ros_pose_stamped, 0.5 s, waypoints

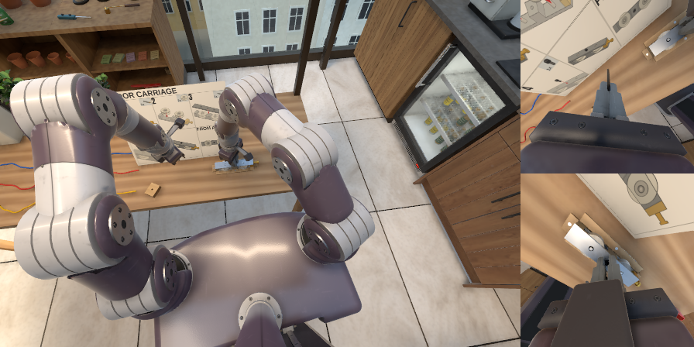R 463 -25 40, 0 0 -100, 74 -68 0, 8. L 478 172 152, 34 -1 -94, -79 -55 -28, 4. Camera 4 -16 831, 43 -11 -90, -26 -97 0
right_pose: {position: {x: 0.4627, y: -0.0248, z: 0.0397}, orientation: {x: -0.916, y: -0.402, z: -0.001, w: 0.002}}
right_gripper: {position: 0.0083}
left_pose: {position: {x: 0.4784, y: 0.1715, z: 0.1521}, orientation: {x: -0.866, y: 0.469, z: -0.156, w: 0.077}}
left_gripper: {position: 0.0043}

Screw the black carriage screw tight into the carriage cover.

right_pose: {position: {x: 0.4634, y: -0.0242, z: 0.0398}, orientation: {x: -0.982, y: 0.190, z: -0.005, w: 0.005}}
right_gripper: {position: 0.0000}
left_pose: {position: {x: 0.4783, y: 0.1714, z: 0.1521}, orientation: {x: -0.866, y: 0.469, z: -0.156, w: 0.077}}
left_gripper: {position: 0.0000}
